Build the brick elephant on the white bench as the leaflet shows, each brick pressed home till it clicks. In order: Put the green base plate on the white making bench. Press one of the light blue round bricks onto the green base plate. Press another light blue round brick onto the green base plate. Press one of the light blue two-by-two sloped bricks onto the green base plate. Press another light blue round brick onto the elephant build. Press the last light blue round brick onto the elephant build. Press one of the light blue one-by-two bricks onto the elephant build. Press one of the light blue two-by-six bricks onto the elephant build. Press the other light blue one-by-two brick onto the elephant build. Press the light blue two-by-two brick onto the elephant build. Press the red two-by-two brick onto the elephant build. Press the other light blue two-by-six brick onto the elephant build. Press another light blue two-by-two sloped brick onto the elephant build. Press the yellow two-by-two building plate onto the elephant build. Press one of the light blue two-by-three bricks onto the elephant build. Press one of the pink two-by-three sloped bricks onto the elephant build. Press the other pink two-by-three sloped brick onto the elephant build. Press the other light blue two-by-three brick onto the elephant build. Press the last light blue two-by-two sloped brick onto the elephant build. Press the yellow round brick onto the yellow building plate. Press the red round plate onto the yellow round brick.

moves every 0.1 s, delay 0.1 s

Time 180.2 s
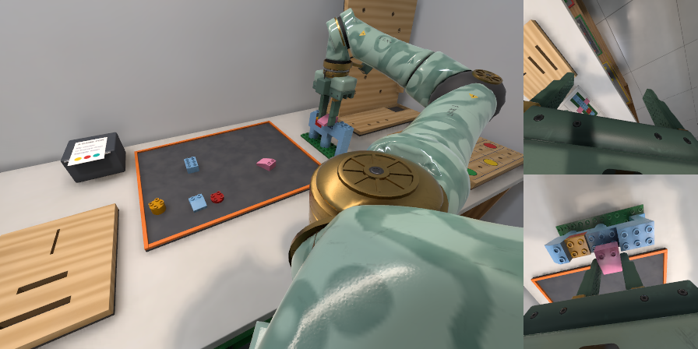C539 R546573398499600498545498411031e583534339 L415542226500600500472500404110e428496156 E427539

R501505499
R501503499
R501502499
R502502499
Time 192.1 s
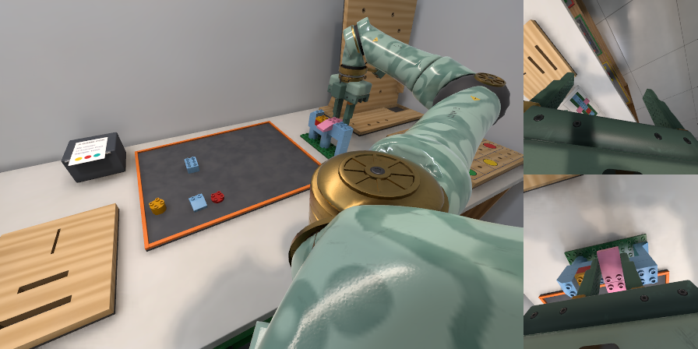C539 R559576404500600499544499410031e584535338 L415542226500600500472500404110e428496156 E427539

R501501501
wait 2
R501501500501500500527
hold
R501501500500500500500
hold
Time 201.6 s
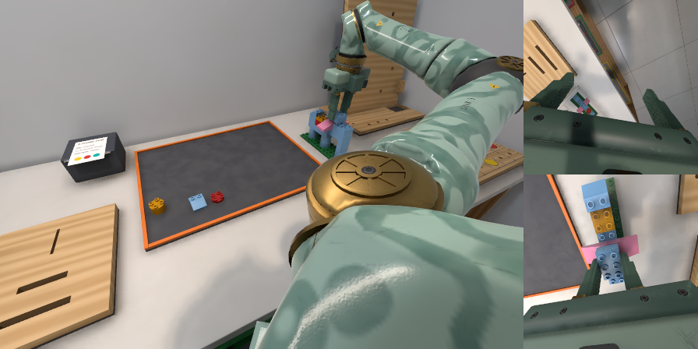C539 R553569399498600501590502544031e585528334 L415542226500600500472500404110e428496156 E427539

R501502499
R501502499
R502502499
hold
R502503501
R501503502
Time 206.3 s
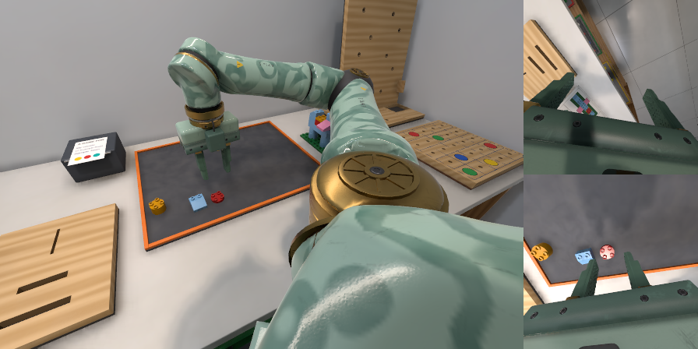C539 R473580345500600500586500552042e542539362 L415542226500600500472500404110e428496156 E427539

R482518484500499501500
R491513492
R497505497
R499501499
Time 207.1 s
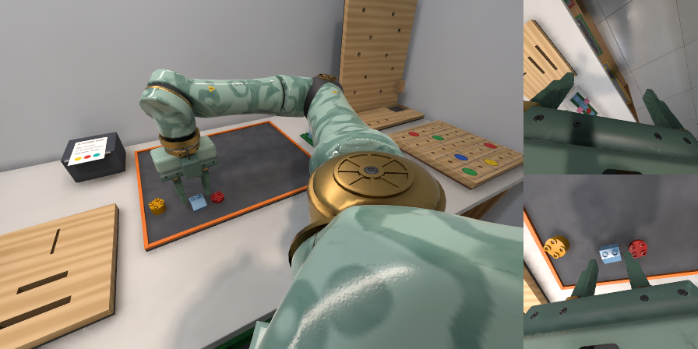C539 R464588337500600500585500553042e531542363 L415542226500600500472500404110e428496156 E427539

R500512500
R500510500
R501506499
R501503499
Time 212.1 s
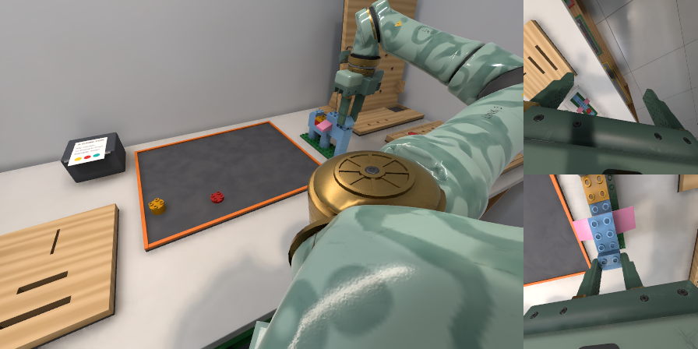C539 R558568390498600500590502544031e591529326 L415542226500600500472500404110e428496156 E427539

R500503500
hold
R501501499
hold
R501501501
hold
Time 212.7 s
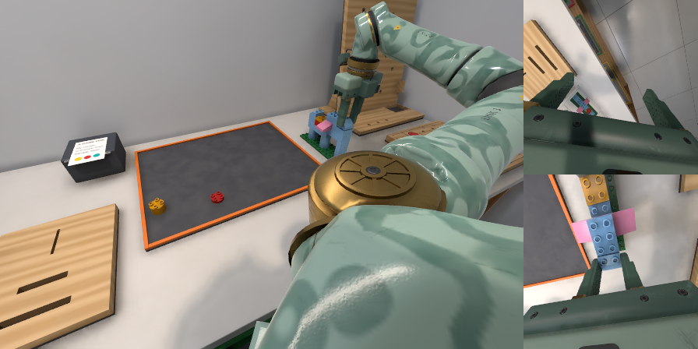C539 R558569390498600501590502544031e592530326 L415542226500600500472500404110e428496156 E427539

R499501501
R499501500
R499501499
R500502499
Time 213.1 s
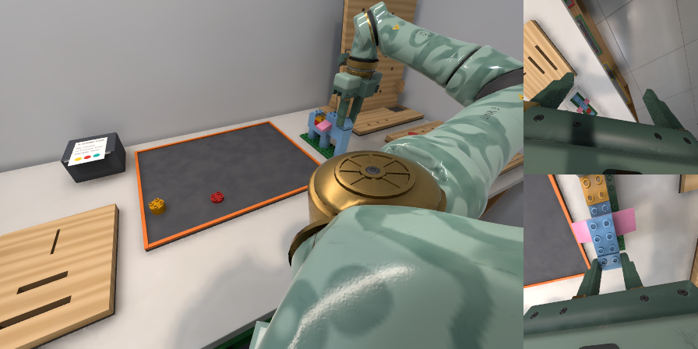C539 R557569390498600501590502544031e591530327 L415542226500600500472500404110e428496156 E427539

R501504499
R501507499
R501510500e500508501
Re500507502
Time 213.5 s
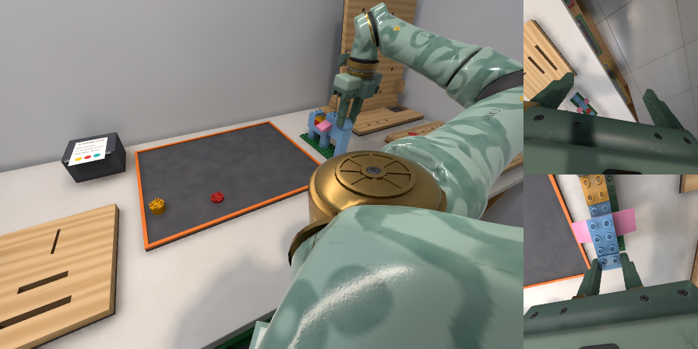C539 R557570390498600501590502544031e592530327 L415542226500600500472500404110e428496156 E427539

hold
R501504500499500500500
R501502500
R501501500
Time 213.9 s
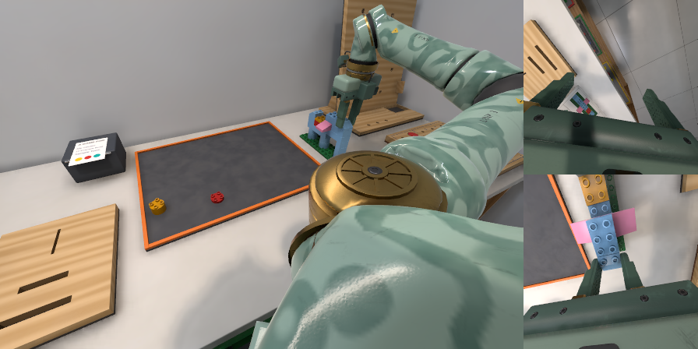C539 R557570390498600501590502544031e591531327 L414542226500600500472500404110e428497156 E427539

hold
hold
R501501500500500500527
hold
hold
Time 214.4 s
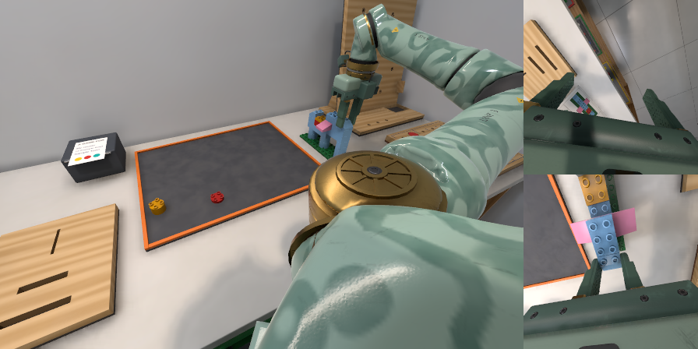C539 R557570390498600500590502544035e591531327 L414542226500600500472500404110e428496156 E427539

hold
R500497499
R500487499
R497476498500499500500
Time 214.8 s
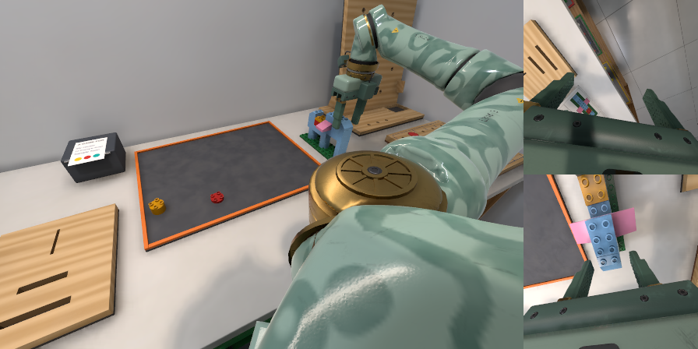C539 R557570390498600500590502544058e591531327 L414542226500600500472500404110e428496156 E427539

R484474492500496500500
R468478485500494500500
R458487481500494500500e493499509
R453495478500494500500e491506514
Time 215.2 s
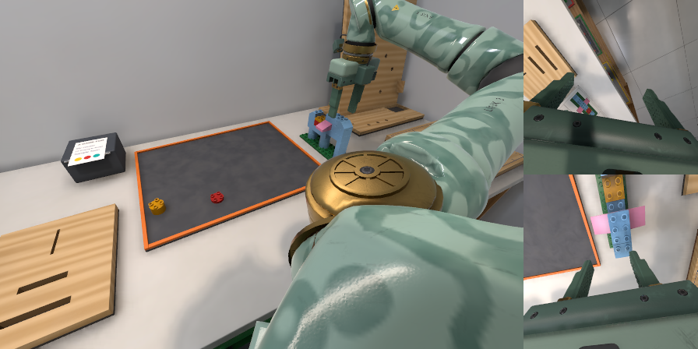C539 R550560386498600500587502549058e590525328 L414542226500600500472500404110e428496156 E427539

R451501477499494500500e489508517
R450505477499494500500e487509520
R451507477500493501500e483511523
R451509477500493501500e480512525
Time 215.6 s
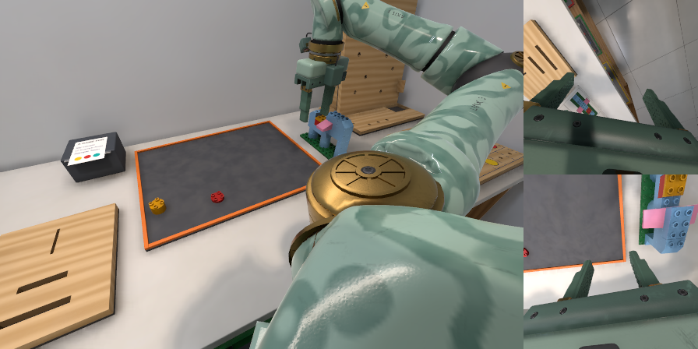C539 R529559376499600500582501557058e585527335 L415542226500600500472500404110e428496156 E427539

R451510477500494501500e475512527
R450511477499494501500e471512528
R450512477499494500500e467511528
R451512477500494500500e463510527
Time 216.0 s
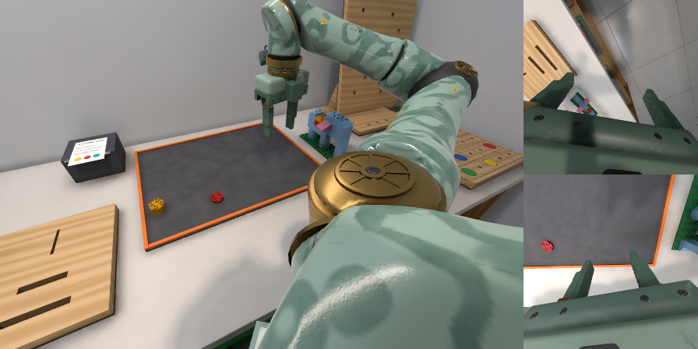C539 R508564366499600500576501564058e574532346 L414542226500600500472500404110e428496156 E427539

R451512477500493501500e460510525
R452513477500493501500
R452514477500494501500
R451515477500494501500
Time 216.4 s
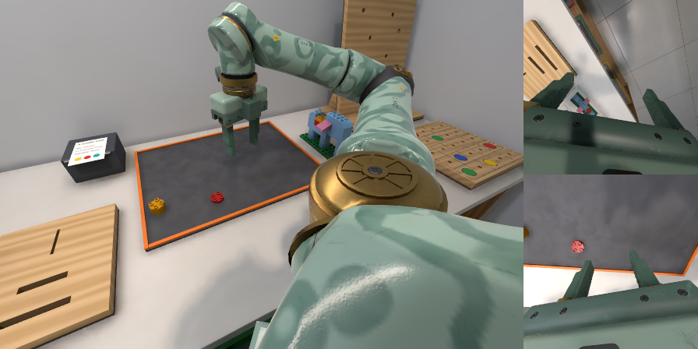C539 R487570356500600500570500572058e556536357 L414542226500600500472500404110e428496156 E427539

R452515478500494501500
R452515477499494500500
R451515477500493500500
R452516478500493501500
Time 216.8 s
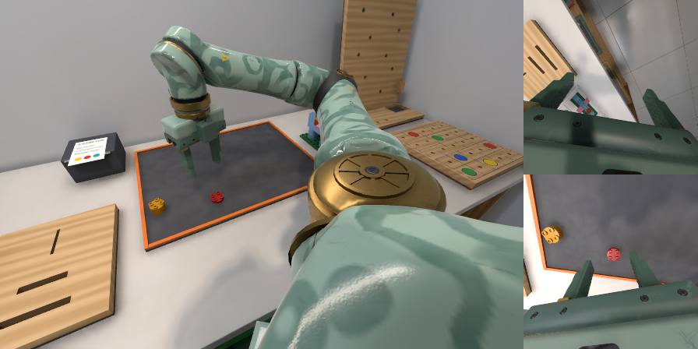C539 R466576346500600500563500578058e534540363 L415542226500600500472500404110e428496156 E427539

R454517478500494501500
R458517481500495501500
R469518486500495501500
R482517492500496501500
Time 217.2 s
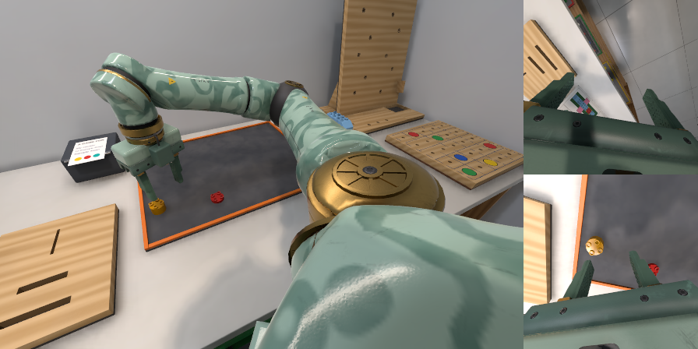C539 R446584336501600500556500583058e512545362 L415542226500600500472500404110e428496156 E427539

R493510497
R498503499
hold
hold
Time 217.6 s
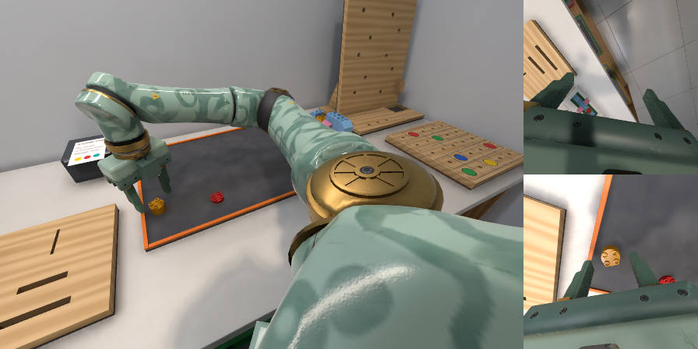C539 R442588334500600500553500585058e508548361 L415542226500600500472500404110e428496156 E427539

R501505500
R501510500501499500500
R501511500
R501509499
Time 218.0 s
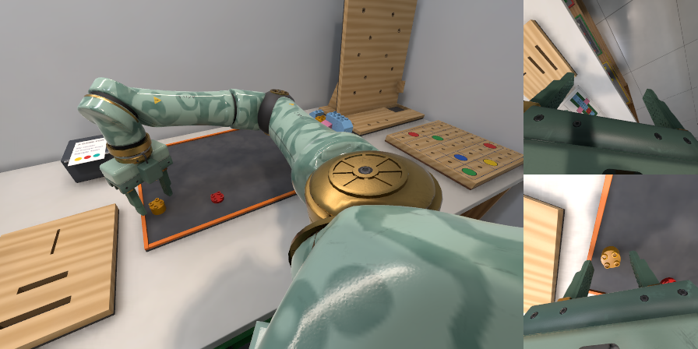C539 R442591334500600500552500585058e508549361 L415542226500600500472500404110e428496156 E427539

R501506500
R500503500
hold
hold
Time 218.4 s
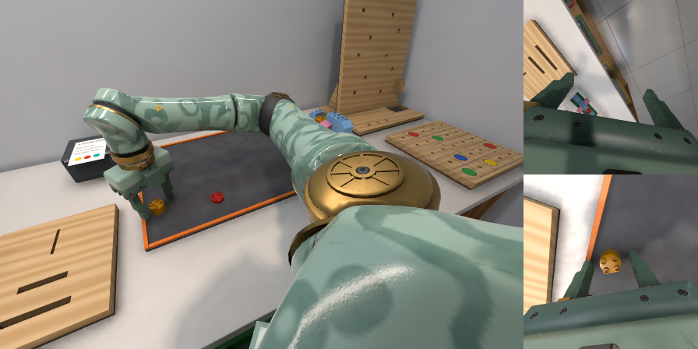C539 R442594334500600500552500585058e508550361 L415542226500600500472500404110e428496156 E427539

R501499500500500500460
R501499500500500500460
R501499500500500500460
R500500500500500500490
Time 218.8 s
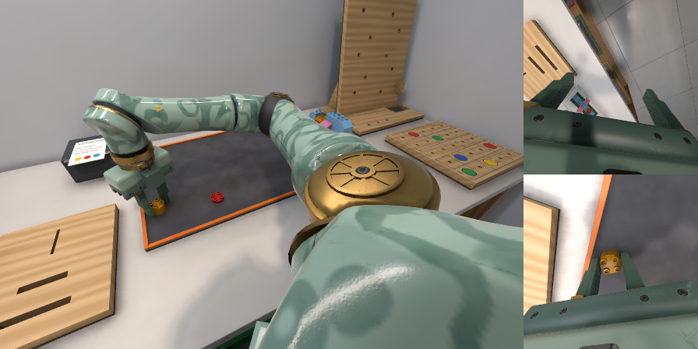C539 R442594334500600500552500585030e508550361 L415542226500600500472500404110e428496156 E427539

R500500499500500500490
R501499499500500500490
hold
hold
R500500500
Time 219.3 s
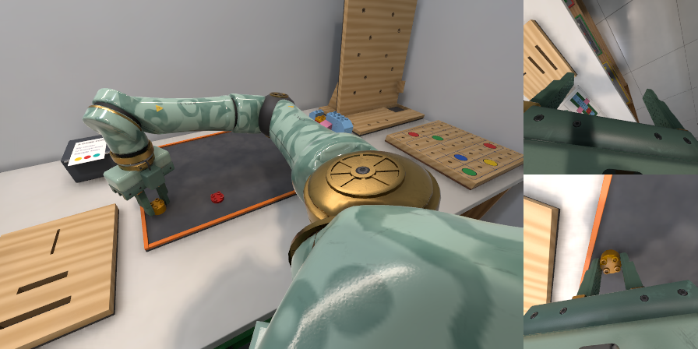C539 R442594334500600500552500585030e508550361 L415542226500600500472500404110e428496156 E427539

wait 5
R501500500
hold
hold
R501488500
R503476501
R509467505500503500500
R518464512500505500500
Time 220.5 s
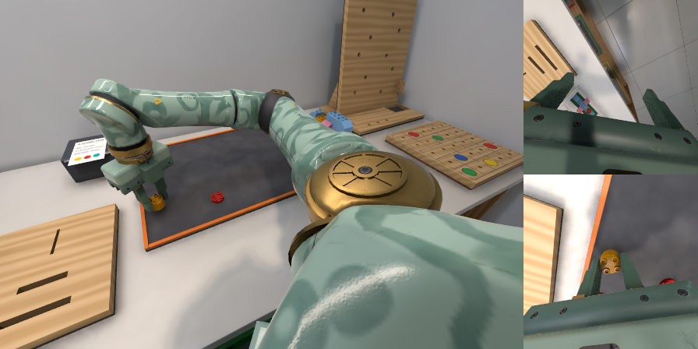C539 R442589334500600500552500585030e508548361 L415542226500600500472500404110e428496156 E427539

R529471520500506500500
R537480526500506500500
R541484528500506500500
R542485529500506499500
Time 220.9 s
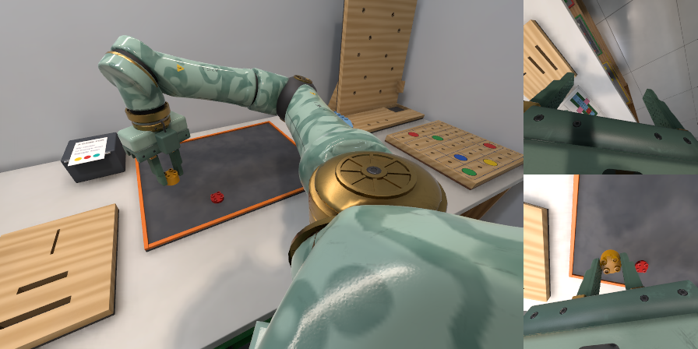C539 R453577342499600500559500581030e520542363 L415542226500600500472500404110e428496156 E427539

R541485529500506499500
R541486529500506499500
R543486529500506499500
R543486529500506499500
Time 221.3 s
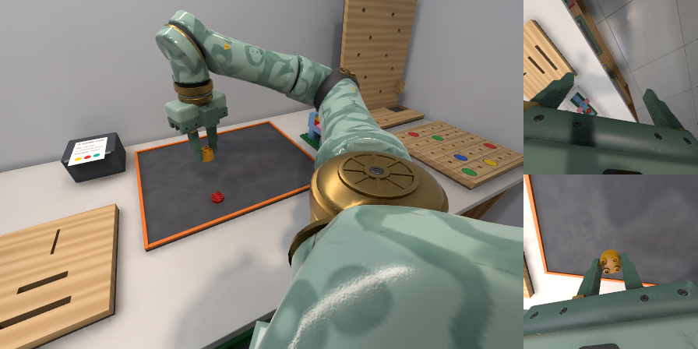C539 R471571355500600500566500575030e540538362 L415542226500600500472500404110e428496156 E427539

R542487529501506500500
R542488530501506500500
R542489529500506499500
R543489530500506499500e528483484
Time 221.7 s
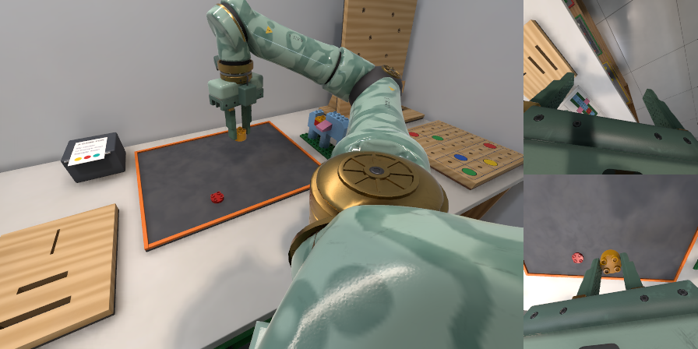C539 R489565368499600500573501569030e557536357 L414542226500600500472500404110e428496156 E427539

R542489530501506499500e526481483
R542489530501506499500e522483484
R542490530501506500500e519487485
R543491530500506500500e515489487
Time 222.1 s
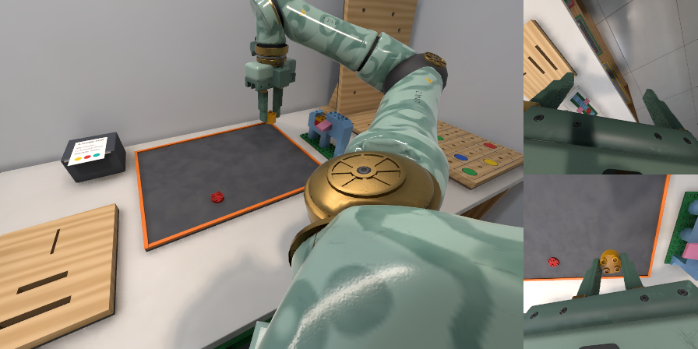C539 R507560382500600500579500562030e568529350 L415542226500600500472500404110e428496156 E427539

R543492529500506499500e511490489
R543494529501506499500
R543498530501506499500
R543502530500506499500
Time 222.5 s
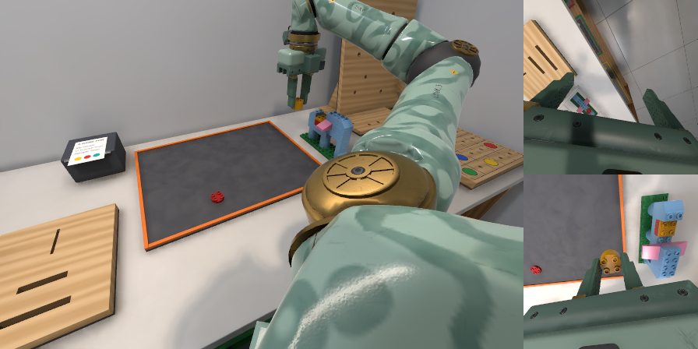C539 R526557395500600500584501555030e574524345 L415542226500600500472500404110e428496156 E427539

R541505529501506500500
R537507526501505500500e499503502
R526510518500504499500
R515513511500503499500
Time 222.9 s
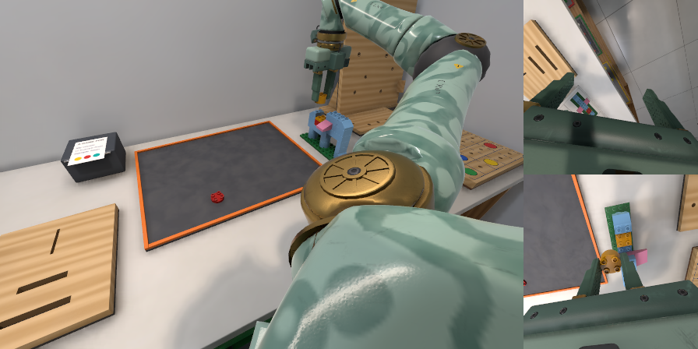C539 R543559407499600500588501547030e574523344 L415542226500600500472500404110e428496156 E427539

R507509506501502499500
hold
hold
hold
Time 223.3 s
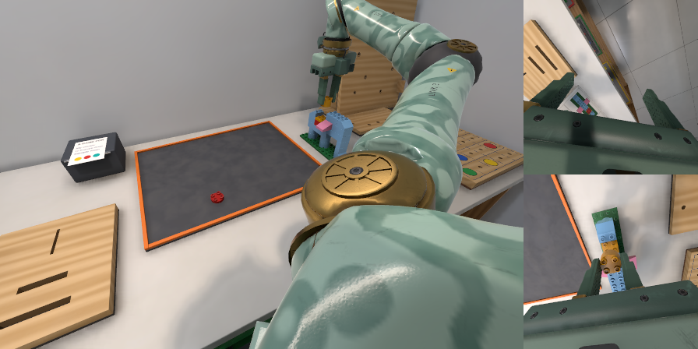C539 R547562411500600500590500544030e573525345 L415542226500600500472500404110e428496156 E427539

R501503500501500501500
R501508500
R501517500501500501500
R500522500
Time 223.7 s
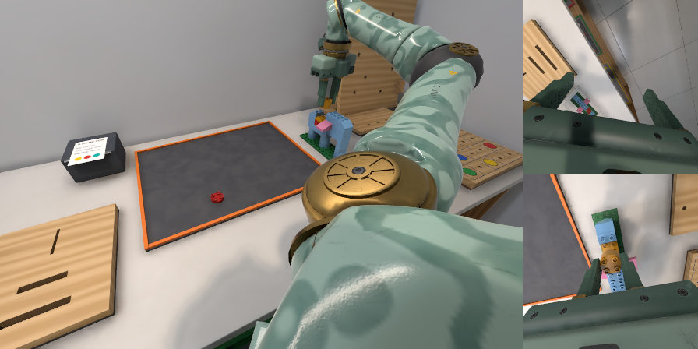C539 R547564411499600501590500544030e574526345 L415542226500600500472500404110e428496156 E427539

R500518501
R499510501
R500505501
R501503500
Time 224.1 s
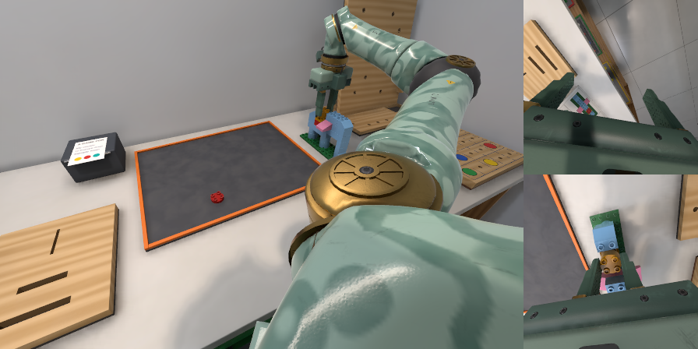C539 R547572411499600502590500544030e576530345 L415542226500600500472500404110e428496156 E427539

R501501499
hold
R502501500
hold
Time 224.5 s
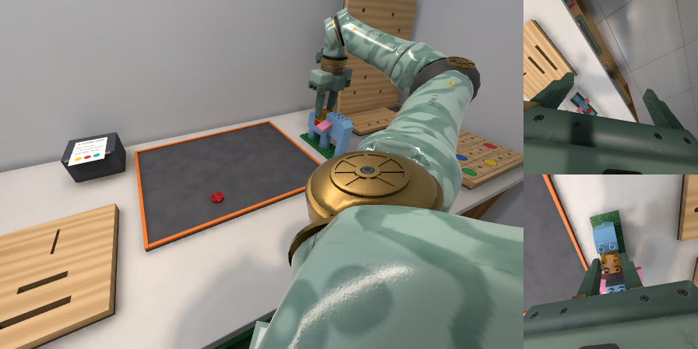C539 R547572411499600502590500544030e576530345 L415542226500600500472500404110e428496156 E427539

R501501501
R499501501
R499501500
R499501499
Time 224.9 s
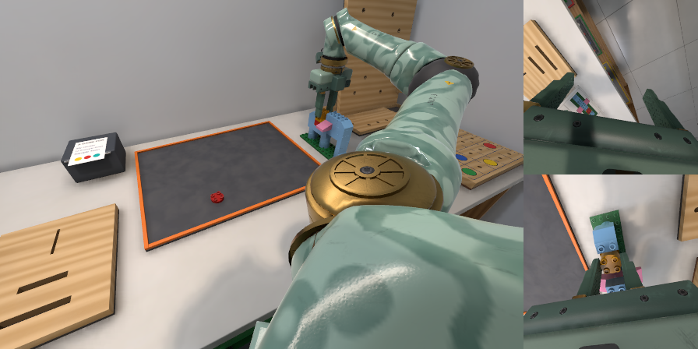C539 R547572411499600502590500544030e575530345 L415542226500600500472500404110e428496156 E427539

R500503499
R501505499
R501507499e501507500
R501509500
